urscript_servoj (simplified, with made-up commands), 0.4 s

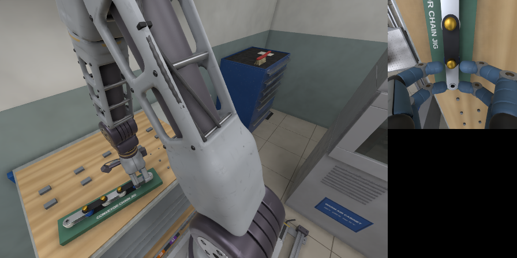R joints -2 25 137 -1 17 14, 625 15 72, 0 0 -100, 98 -19 1, 24, tips 18 -21 131, 18 19 130, -18 16 130, -18 -17 130. Torso joints 464. Base. Camera 242 127 604, 51 -57 -65, -74 -67 0
servoj([-0.0423, 0.4417, 2.3945, -0.0096, 0.3009, 0.2405])
rq_move(207)
set_thumb([0.018, -0.021, 0.131])
set_index([0.018, 0.019, 0.130])
set_middle([-0.018, 0.016, 0.130])
set_ring([-0.018, -0.017, 0.130])
set_torso([0.464])
set_base([0.000, 0.000, 0.0000])

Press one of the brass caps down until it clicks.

servoj([-0.0385, 0.4176, 2.3933, -0.0089, 0.3260, 0.2362])
rq_move(236)
set_thumb([0.018, -0.012, 0.131])
set_index([0.018, 0.013, 0.131])
set_middle([-0.018, 0.012, 0.130])
set_ring([-0.018, -0.012, 0.131])
